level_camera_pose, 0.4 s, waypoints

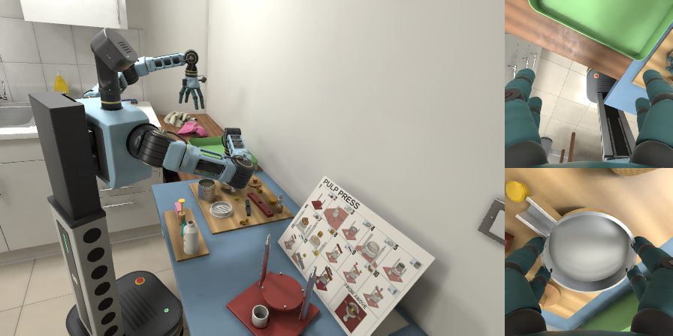R -46 651 1166, 0 100 0, -90 0 44, 91, tips 19 -54 132, 19 53 131, -19 53 131, -19 -53 131. L -274 377 1427, 0 100 0, 75 0 -66, 112, tips 19 66 131, 19 -66 131, -19 -66 131, -19 66 131. Base. Camera 1508, 4 45 89, 100 -10 0
R488663542500600500410500544091t500500500i500500500m500500500r500500500 L431594607500600500575500434112t500500500i500500500m500500500r500500500 B500500500

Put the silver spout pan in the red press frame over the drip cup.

R501647502500600500427500568077t500516501i500473501m500473500r500530500 L432594606500600500575500434112
